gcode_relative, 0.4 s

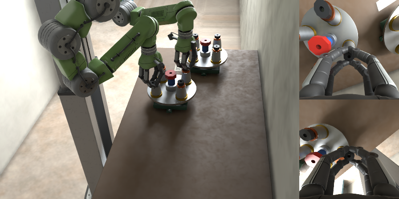R 213 -76 160, 1 0 -100, -78 -62 -1, 0, tips 19 -5 146, 18 7 146, -18 6 145, -18 -6 146. L 349 56 150, 0 0 -100, 63 78 0, 0, tips 20 2 145, 18 -6 146, -18 -4 143, -18 4 144. Base. Camera 360 -1171 960, -12 77 -63, 99 8 -8

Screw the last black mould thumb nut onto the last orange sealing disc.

T1 G91 G1 X4.5 Y33.8 Z7.5 A0.0 B0.0 C24.9 S0.0
T2 G91 G1 X0.7 Y0.0 Z-0.1 A-0.2 B-0.2 C-49.0 S0.0
